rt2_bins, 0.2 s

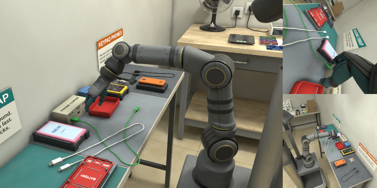R 494 70 920, 32 -11 -94, 34 94 0, 30, tips 12 10 105, 13 68 105, 5 37 62. Base. Camera 68 742 1377, 31 -83 -46, -94 -35 0

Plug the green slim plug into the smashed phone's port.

0 113 110 127 126 125 85 160 128 128 128 128 128 128 128 128 128 128 128 128
